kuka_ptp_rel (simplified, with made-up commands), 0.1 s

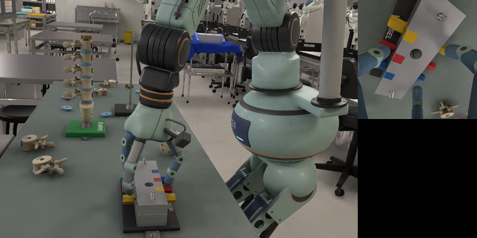R joints -45 44 87 -17 40 58, 404 401 59, 11 -1 -99, 99 -2 11, 87, tips 0 -52 147, 45 26 146, -44 25 146. Torso joints 243. Base. Camera 482 1003 378, -22 -93 -31, -98 20 8

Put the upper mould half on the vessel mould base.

PTP_REL {A1 0.02, A2 -0.06, A3 0.10, A4 -0.01, A5 -0.04, A6 0.00}
GRIP(86.5)
